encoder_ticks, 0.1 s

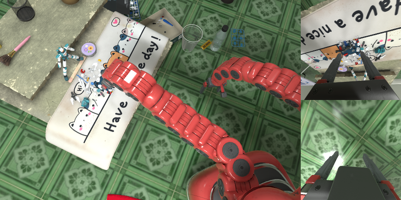R joints 32 36 -33 -12 20 -18 35, 613 -86 155, 0 0 -100, -26 -97 0, 80. L joints -17 32 26 5 2 -32 -2, 737 398 405, 35 10 -93, -51 85 -10, 61. Torso joints 33. Camera 298 431 1361, 30 -16 -94, -37 -93 4
2411,2456,1677,1917,2274,1847,2446,80,1850,2415,2340,2110,2067,1684,2023,61,33

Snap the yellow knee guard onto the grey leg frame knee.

2409,2457,1678,1916,2277,1847,2443,80,1794,2423,2380,2093,2097,1726,2291,56,32
